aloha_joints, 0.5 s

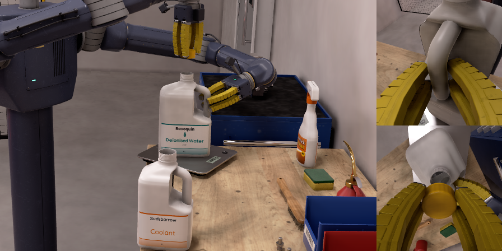R joints 111 -17 -81 70 -114 123 -132, 453 262 356, 0 0 -100, 0 100 0, 37. L joints 67 62 -71 87 -65 107 -126, 506 301 192, -36 -87 -34, -92 39 0, 20. Camera 1586 -1298 760, -55 77 -32, 80 59 4
[1.177, 1.075, -1.244, 1.513, -1.131, 1.875, -2.198, 0.18, 1.942, -0.302, -1.411, 1.218, -1.997, 2.151, -2.312, 0.34]

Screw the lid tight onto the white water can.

[1.173, 1.075, -1.244, 1.517, -1.127, 1.870, -2.194, 0.00, 1.937, -0.301, -1.409, 1.222, -1.998, 2.146, -2.306, 0.00]
